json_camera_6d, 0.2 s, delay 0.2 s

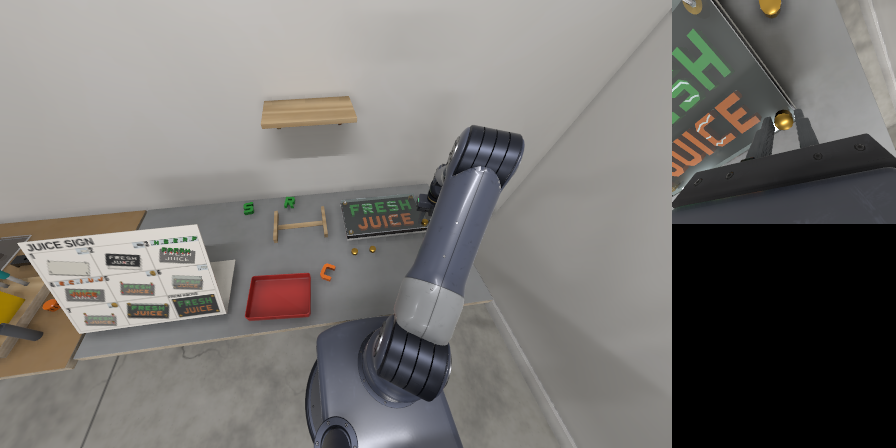R 353 -12 883, 0 62 79, 98 15 -13, 31. Base. Head -8 52. Camera 749, 0 -61 -79
{"arm": {"position": [0.353, -0.012, 0.883], "rotation": [0.200, -0.773, 0.602, 0.980, 0.155, -0.126], "gripper": 0.031}, "base": [0.000, 0.000, 0.000], "head": [-0.139, 0.909]}

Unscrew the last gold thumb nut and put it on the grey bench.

{"arm": {"position": [0.353, -0.011, 0.884], "rotation": [0.167, -0.777, 0.606, 0.986, 0.129, -0.106], "gripper": 0.018}, "base": [0.000, 0.000, 0.000], "head": [-0.138, 0.909]}
